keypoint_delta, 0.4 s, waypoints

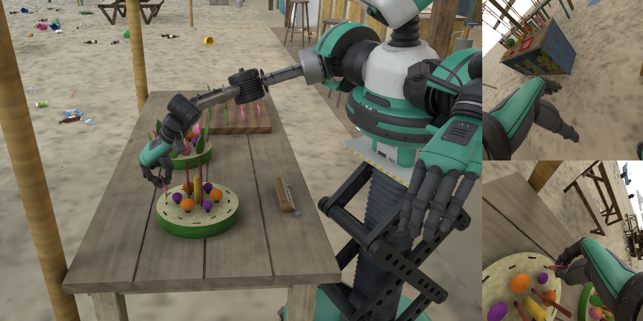R -203 531 928, 14 95 26, -98 17 -6, 2, tips 15 37 124, 24 54 126, 6 54 126, -10 41 59, -21 41 53. L 272 331 501, 1 100 0, 71 0 70, 96, tips 15 12 123, 21 -106 124, 4 -106 125, -13 -107 122, -28 -104 102. Base. Camera 612, 0 45 89, 100 0 0

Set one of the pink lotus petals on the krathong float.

R499500502496500499505499500t500506498i499497499m500497498r500500501l500500500 L500500500 B500500500
